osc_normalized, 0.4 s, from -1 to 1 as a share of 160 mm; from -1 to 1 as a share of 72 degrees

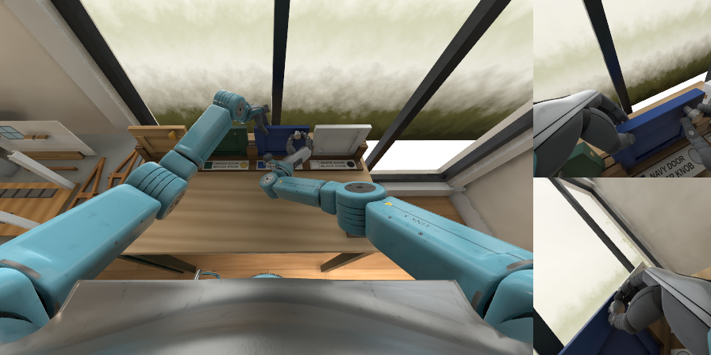R 614 -117 163, 100 1 0, 1 -99 17, 20, tips 15 29 124, 24 64 125, 6 64 125. L 649 4 172, 0 -42 -91, -100 -1 0, 13, tips 16 -32 124, 24 -60 125, 7 -60 125. Base. Head 0 56. Camera 114 0 632, 56 0 -83, 0 -100 0

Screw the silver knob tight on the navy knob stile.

[0.000, -0.001, -0.005, 0.468, 0.006, -0.001, 0.90, 0.000, -0.002, 0.004, 0.002, -0.001, 0.005, 0.001, -0.004, -0.001, 0.000, 0.000, 0.000, 0.000, 0.000, 0.000, 1.00, 0.000, 0.000, 0.000, 0.000, 0.000, 0.000, 0.000, 0.000, 0.000, 0.000, 0.000, 0.000, 0.000, 0.000]
